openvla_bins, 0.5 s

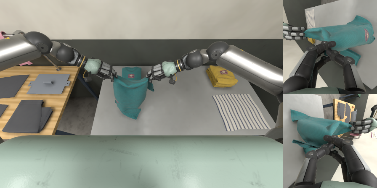R 51 -93 574, -82 28 50, -57 -42 -71, 0, tips 0 2 141, 23 -7 141, 0 16 149, -23 -7 141. L -159 -96 573, 73 34 59, -68 37 63, 0, tips 0 -2 140, 23 6 141, 0 -16 149, -23 4 141. Base. Head 0 60. Camera 1648, 0 -49 -87

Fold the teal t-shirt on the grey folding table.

140 99 101 128 125 130 0 128 128 128 128 128 128 128 128 128 128 128 128 137 99 102 128 143 120 0 128 128 128 128 128 128 128 128 128 128 128 128 128 128 128 128 128
